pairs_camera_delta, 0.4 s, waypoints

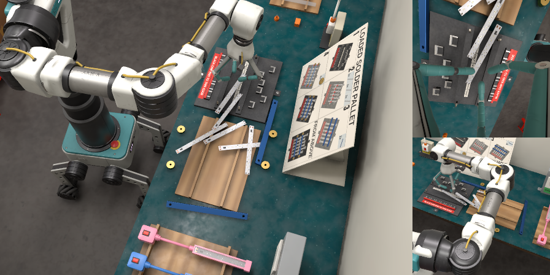R 90 -190 1443, -9 50 86, -84 -51 21, 31, tips 0 -22 167, 20 11 167, -18 11 167. Base. Camera 1253, -4 -46 -89

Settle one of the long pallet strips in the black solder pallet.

position x=+2 y=+9 z=+23 rotation rx=+0.3 ry=-0.6 rz=-1.1 grip=+1 thumb thumb_x=+0 thumb_y=+0 thumb_z=+0 index index_x=+0 index_y=+0 index_z=+0 middle middle_x=-1 middle_y=+1 middle_z=+0 | base forward=+0 left=+0 turn_left=+0.0
